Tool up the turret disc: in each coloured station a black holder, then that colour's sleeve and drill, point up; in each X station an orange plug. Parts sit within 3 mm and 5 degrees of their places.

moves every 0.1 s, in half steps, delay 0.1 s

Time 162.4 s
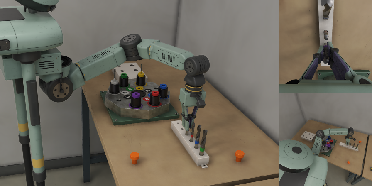C526 R557675543499600500404499471009e498624611

R487484497
R497484500
R512486504
R500484500
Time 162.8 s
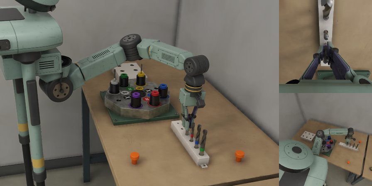C526 R557675543499600500404499471009e498624611

R487484497500500500500
R497484500
R512486504500500500500
R500484500
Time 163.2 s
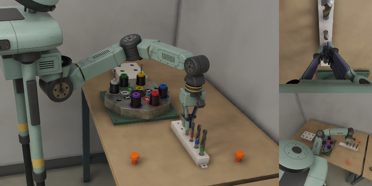C526 R557675543499600500404499471009e498624611

R487484497
R497484500
R512486504
R500484500
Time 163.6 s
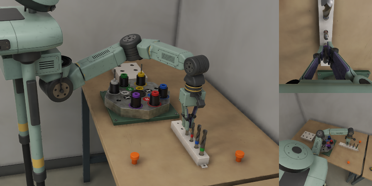C526 R557675543499600500404499470009e498624612

R487484497500500500500
R497484500
R512486504500500500500
R500484500
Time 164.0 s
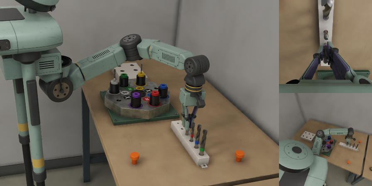C526 R557675543499600500404499471009e498624611

R487484497500500500500
R497484500
R510484503500500500500
R500484500
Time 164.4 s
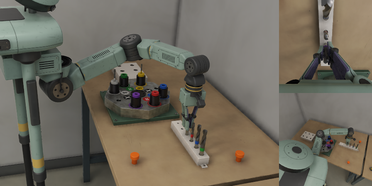C526 R557675543499600500404499471009e498624611

R487484497
R497484500
R512484504
R500484500
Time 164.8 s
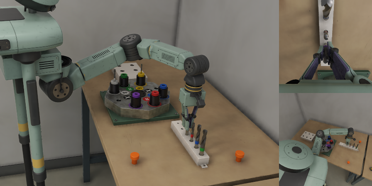C526 R557675543499600500404499471009e498624611

R487484497500500500500
R497484500
R512484504500500500500
R500484500
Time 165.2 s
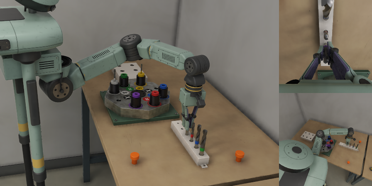C526 R557675543499600500404499471009e498624611

R487484497
R497484500
R512484504
R500484500
